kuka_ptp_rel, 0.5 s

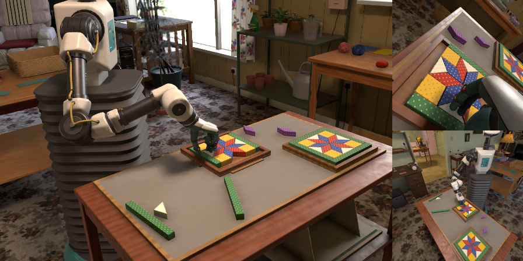R joints 0 38 118 52 -74 -20, 426 -301 59, 1 -2 -100, 79 61 0, 26, tips 15 26 124, 24 67 125, 7 68 125, -10 40 64, -22 40 57. Torso joints 321. Base. Camera 486 -1479 656, -7 91 -41, 100 5 -5

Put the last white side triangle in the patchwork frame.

PTP_REL {A1 -6.68, A2 20.43, A3 -4.23, A4 22.34, A5 13.52, A6 -9.50}
GRIP(43.9)
SET_thumb({thumb_x 0.0, thumb_y -9.1, thumb_z 0.0})
SET_index({index_x 0.0, index_y 9.5, index_z 0.0})
SET_middle({middle_x 0.0, middle_y 9.7, middle_z 0.0})
SET_little({little_x 0.6, little_y -1.1, little_z 2.1})
